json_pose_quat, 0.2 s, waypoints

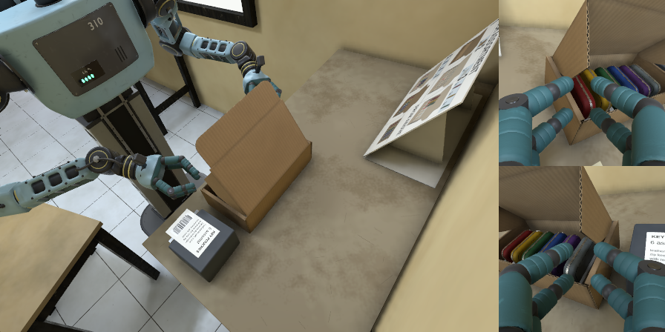R 404 -43 124, 81 50 -30, 44 -87 -24, 19, tips 18 -16 131, 19 19 131, -19 17 131, -19 -16 131. L 402 268 123, 82 -49 -30, -43 -87 24, 15, tips 19 16 131, 19 -16 131, -19 -17 131, -19 17 131. Base. Camera 839 -195 659, -50 39 -78, 75 65 -16
{"right": {"position": [0.404, -0.043, 0.124], "rotation": [0.232, -0.798, -0.116, -0.544], "gripper": 0.019, "thumb": [0.018, -0.016, 0.131], "index": [0.019, 0.019, 0.131], "middle": [-0.019, 0.017, 0.131], "ring": [-0.019, -0.016, 0.131]}, "left": {"position": [0.402, 0.268, 0.123], "rotation": [0.229, 0.797, -0.114, 0.548], "gripper": 0.015, "thumb": [0.019, 0.016, 0.131], "index": [0.019, -0.016, 0.131], "middle": [-0.019, -0.017, 0.131], "ring": [-0.019, 0.017, 0.131]}, "base": [0.000, 0.000, 0.000]}

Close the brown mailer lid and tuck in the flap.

{"right": {"position": [0.396, -0.063, 0.128], "rotation": [0.231, -0.801, -0.112, -0.540], "gripper": 0.017, "index": [0.019, 0.016, 0.131], "middle": [-0.019, 0.016, 0.131], "ring": [-0.019, -0.017, 0.131]}, "left": {"position": [0.394, 0.288, 0.127], "rotation": [0.230, 0.800, -0.110, 0.543], "gripper": 0.016, "middle": [-0.019, -0.016, 0.131]}, "base": [0.000, 0.000, -0.001]}
